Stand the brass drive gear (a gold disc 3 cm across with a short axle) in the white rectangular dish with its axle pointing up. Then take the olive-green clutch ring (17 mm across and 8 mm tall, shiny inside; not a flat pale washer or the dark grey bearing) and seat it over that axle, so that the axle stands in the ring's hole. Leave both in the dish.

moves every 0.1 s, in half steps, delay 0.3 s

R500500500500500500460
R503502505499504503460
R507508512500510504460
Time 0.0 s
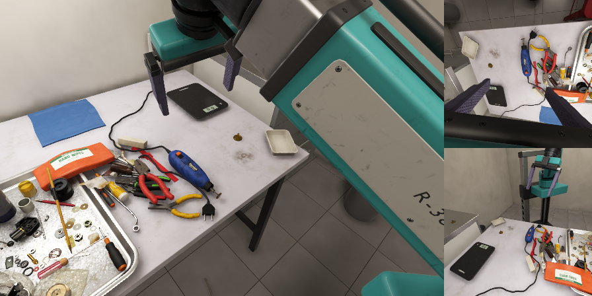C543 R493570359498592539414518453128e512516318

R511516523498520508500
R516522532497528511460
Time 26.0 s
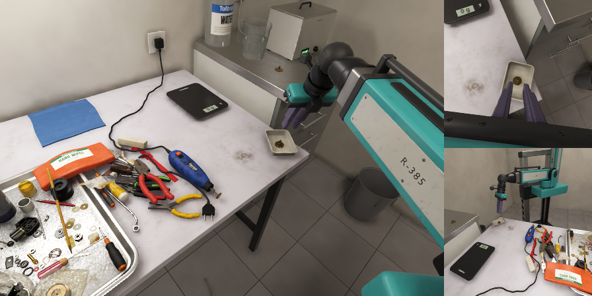C543 R564622411493595532598500519023e573558364

hold
hold
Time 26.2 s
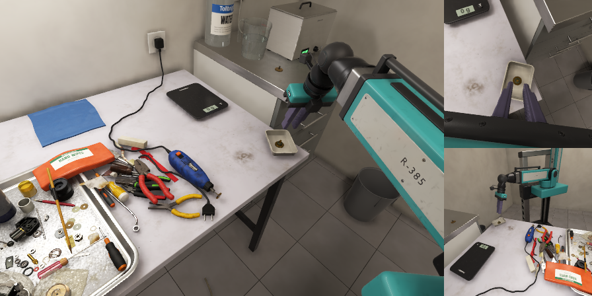C543 R564622411493595532598500519023e573558364

hold
hold
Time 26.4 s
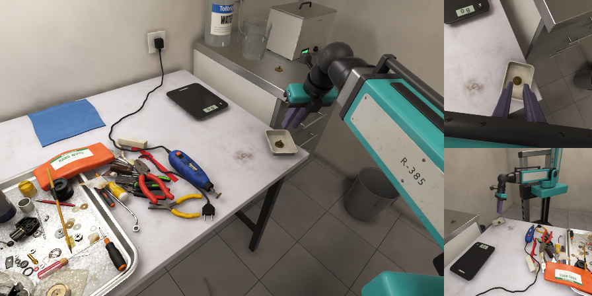C543 R564622411493595532598500519023e573558364

done
